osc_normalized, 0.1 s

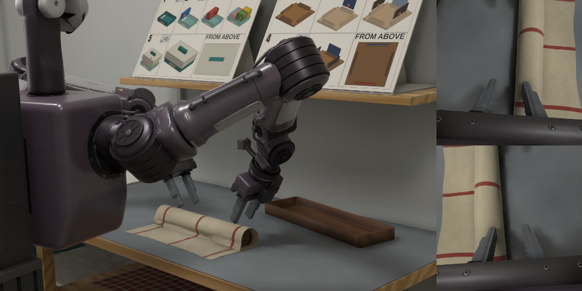R 473 -161 60, 12 52 -84, 98 -22 0, 38. L 516 36 60, -12 -52 -84, -98 22 0, 38. Base. Camera -883 -1075 521, 80 58 -18, 58 -81 -4

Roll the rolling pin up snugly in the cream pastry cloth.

[-0.054, 0.012, 0.006, 0.000, 0.000, 0.000, 0.31, -0.057, 0.012, 0.004, 0.000, 0.000, 0.000, 0.30, 0.000, 0.000, 0.000]
